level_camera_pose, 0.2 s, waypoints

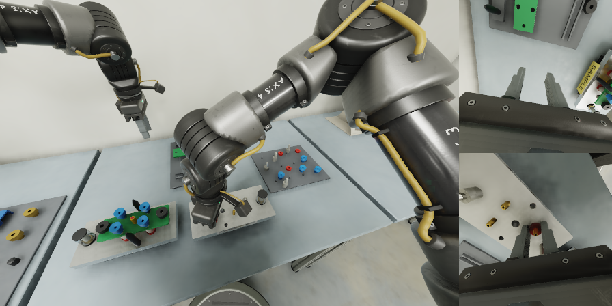R -44 428 192, 0 100 0, -28 0 -96, 20. L -289 309 443, 0 100 0, 27 0 -96, 36. Base. Head 1 43. Camera 1352, 0 68 73, 100 0 0
R489607298500600500472500404020 L428577361500600500527500404036 B500500500 E500500

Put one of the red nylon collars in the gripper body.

R489607298500600500472500404035 E499500
